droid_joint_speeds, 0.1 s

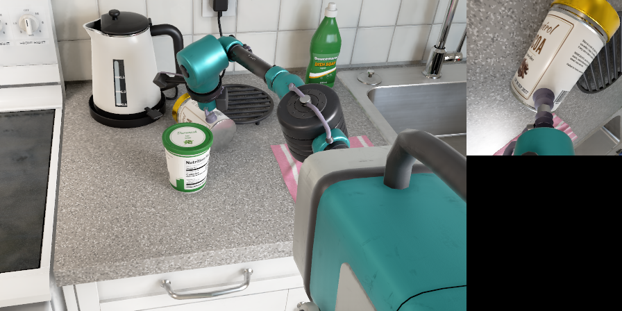R joints -60 137 60 22 -85 73 -50, 567 -535 73, 11 -39 -92, 47 -79 39, 0. Torso joints 436. Camera 40 244 685, 41 -69 -60, -84 -54 5

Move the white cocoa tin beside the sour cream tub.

[0.00, 0.01, 0.00, -0.02, 0.01, 0.00, -0.01, 1.00, -0.001]
